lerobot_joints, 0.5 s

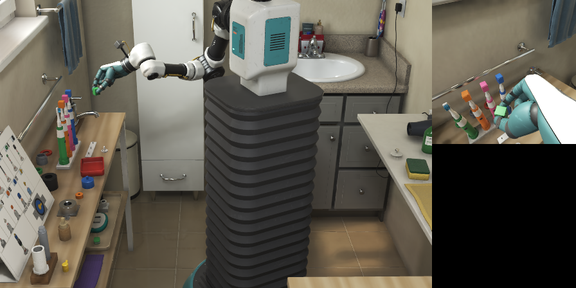R joints -10 37 124 -5 -71 111, 452 -404 268, 68 20 -71, 27 -96 0, 6, tips 15 31 124, 16 59 126, 7 45 63, -11 43 56, -22 42 51. Torso joints 426. Base. Camera 937 1603 1040, -39 -80 -44, -90 44 0
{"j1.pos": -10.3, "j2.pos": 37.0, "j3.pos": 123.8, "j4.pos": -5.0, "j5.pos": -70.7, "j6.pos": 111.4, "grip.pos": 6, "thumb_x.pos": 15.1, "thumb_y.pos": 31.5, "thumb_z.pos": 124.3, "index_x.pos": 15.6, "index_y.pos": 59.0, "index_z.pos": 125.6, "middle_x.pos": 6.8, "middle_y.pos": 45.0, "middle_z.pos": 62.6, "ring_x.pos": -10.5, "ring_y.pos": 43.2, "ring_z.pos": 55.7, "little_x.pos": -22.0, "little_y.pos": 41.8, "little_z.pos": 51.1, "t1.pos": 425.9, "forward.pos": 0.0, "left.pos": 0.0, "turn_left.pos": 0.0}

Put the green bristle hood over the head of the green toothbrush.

{"j1.pos": -1.5, "j2.pos": 24.6, "j3.pos": 119.6, "j4.pos": -13.0, "j5.pos": -75.9, "j6.pos": 104.2, "grip.pos": 0, "thumb_x.pos": 16.1, "thumb_y.pos": 44.0, "thumb_z.pos": 120.5, "index_x.pos": 17.3, "index_y.pos": 46.9, "index_z.pos": 121.4, "middle_x.pos": 6.8, "middle_y.pos": 45.0, "middle_z.pos": 62.4, "ring_x.pos": -10.8, "ring_y.pos": 43.5, "ring_z.pos": 55.4, "little_x.pos": -21.3, "little_y.pos": 40.9, "little_z.pos": 51.8, "t1.pos": 425.9, "forward.pos": 0.0, "left.pos": 0.4, "turn_left.pos": 0.0}
